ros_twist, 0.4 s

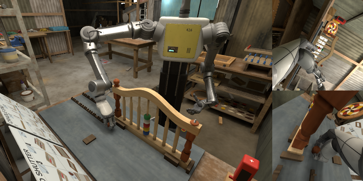R 556 -364 796, 0 0 -100, 70 71 0, 26, tips 15 30 134, 26 73 135, 7 72 135, -11 43 70. L 260 137 835, 32 -56 77, -84 22 50, 104, tips 9 10 133, 25 -112 135, 6 -113 135, -11 -113 131. Base. Camera 1168 -89 1395, -85 -17 -49, -20 98 2

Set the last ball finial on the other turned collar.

right_twist: {linear: {x: 0.001, y: -0.001, z: 0.039}, angular: {x: 0.00, y: 0.00, z: -0.02}}
right_gripper: {position: 0.010}
right_thumb: {thumb_x: 0.001, thumb_y: 0.004, thumb_z: -0.004}
right_index: {index_x: 0.000, index_y: -0.009, index_z: -0.003}
right_middle: {middle_x: 0.000, middle_y: -0.009, middle_z: -0.003}
right_ring: {ring_x: 0.000, ring_y: 0.000, ring_z: -0.006}
left_twist: {linear: {x: 0.000, y: 0.000, z: 0.000}, angular: {x: 0.00, y: 0.00, z: 0.00}}
left_gripper: {position: 0.104}
left_thumb: {thumb_x: 0.000, thumb_y: 0.000, thumb_z: 0.000}
left_index: {index_x: 0.000, index_y: 0.000, index_z: 0.000}
left_middle: {middle_x: 0.000, middle_y: 0.000, middle_z: 0.000}
left_ring: {ring_x: 0.000, ring_y: 0.000, ring_z: 0.000}
cmd_vel: {linear: {x: 0.000, y: 0.000}, angular: {z: 0.000}}
